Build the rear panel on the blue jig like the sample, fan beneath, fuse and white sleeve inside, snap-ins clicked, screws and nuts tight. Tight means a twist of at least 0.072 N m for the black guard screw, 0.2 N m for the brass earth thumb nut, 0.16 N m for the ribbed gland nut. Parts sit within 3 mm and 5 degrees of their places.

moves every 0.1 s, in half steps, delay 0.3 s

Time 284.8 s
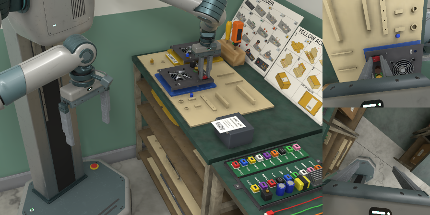C534 R447683483500600500435500424128e375631442 L554742666500600500407500463028e544627597

L498472501
L497462502500500500492
L482458512
L462462530
L433480555
L410498575
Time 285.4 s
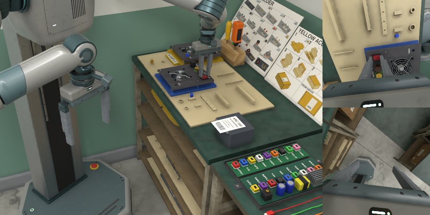C534 R447683484500600500435500424128e375631442 L554737666500600500407500463020e544623596

L395510587
L392516590
L392516590
L392516590
L392514590
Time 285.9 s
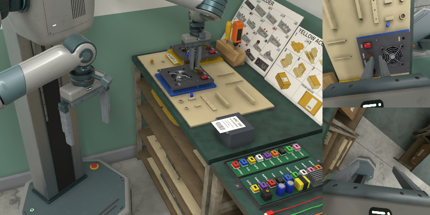C534 R447683484500600500435500424128e375631442 L538734679500600500407500463020e547630607

L392514590
L392516590
L393514589
L399514582
L406512575
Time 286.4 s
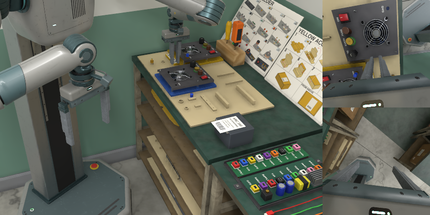C534 R447683484500600500435500424128e375631442 L515738699500600500407500463020e546644628

L421510562
L438508551
L457504533
L473502521
L485500510
